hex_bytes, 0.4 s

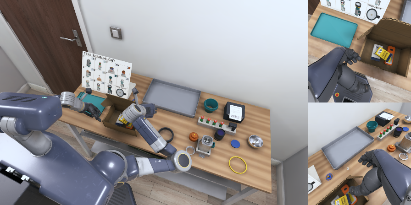R -46 875 631, -31 76 57, 95 21 24, 74, tips 15 3 124, 21 91 125, 4 92 125, -13 92 121, -28 94 108. L -311 946 612, 59 76 -28, 27 -51 -81, 74, tips 15 -2 124, 21 -91 125, 4 -91 126, -12 -92 121, -27 -90 109. Base. Camera 1123, 1 80 60, 100 -1 0

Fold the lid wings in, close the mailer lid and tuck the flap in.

85678F8AE7FB8048163A680080080080080080080080080080080080080080080086A6816696A298C5033B9800800800800800800800800800800800800800800800800800800
